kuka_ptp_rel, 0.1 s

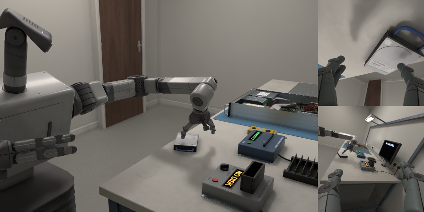R joints 35 35 6 131 -81 65 -139, 484 -114 1101, 36 93 -7, 87 -31 39, 126, tips 0 -75 146, 12 74 147, -12 74 147. L joints -39 85 64 99 -118 114 -134, 429 642 867, -26 43 -86, -69 -71 -15, 121, tips 0 70 145, 12 -68 147, -12 -68 147. Torso joints 122. Camera 979 -447 1358, -55 78 -29, 82 58 0

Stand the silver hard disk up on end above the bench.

L: PTP_REL {A1 0.14, A2 -0.75, A3 0.10, A4 1.35, A5 0.10, A6 0.44, A7 -3.21}
L: GRIP(120.7)
